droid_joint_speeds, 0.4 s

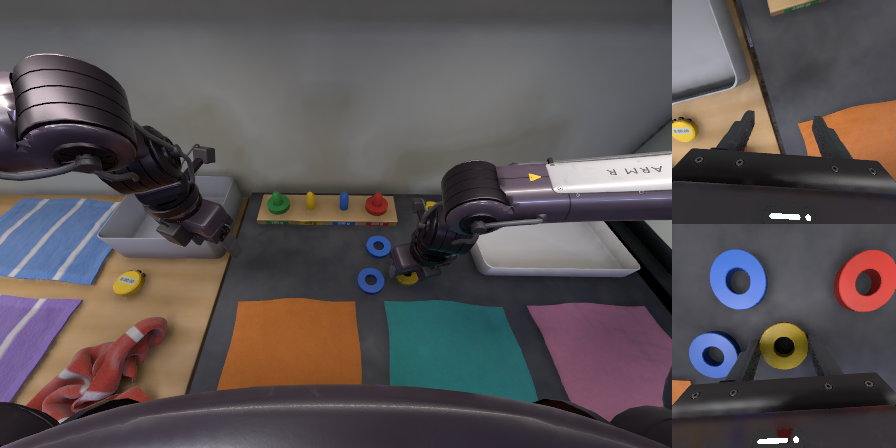R joints 113 47 -121 131 -66 -7 158, 388 -162 15, 18 4 -98, 21 -98 0, 59. L joints 139 59 -123 132 -78 20 139, 383 226 131, 9 -3 -100, -34 -94 0, 73. Torso joints 638. Base. Head 0 52. Camera 130 0 521, 61 0 -79, 0 -100 0

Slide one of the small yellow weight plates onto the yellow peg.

[0.09, 0.01, 0.08, 0.02, -0.08, 0.13, 0.04, 0.54, 0.00, 0.00, 0.00, 0.00, 0.00, 0.00, 0.00, 0.34, 0.000, 0.000, 0.000, 0.000, 0.00, 0.00]
